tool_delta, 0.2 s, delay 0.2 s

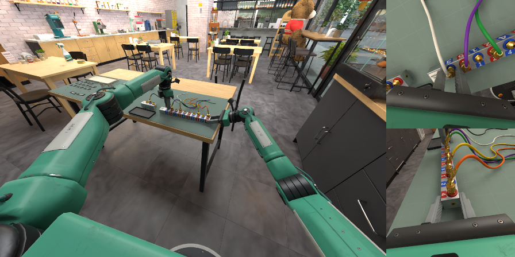R 98 452 622, -86 38 33, 36 0 93, 35. L -162 422 729, 0 100 0, 55 0 -84, 18. Camera 472, 0 64 77, 100 0 0

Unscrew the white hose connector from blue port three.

R500501498498500501490 L495501499500500500499
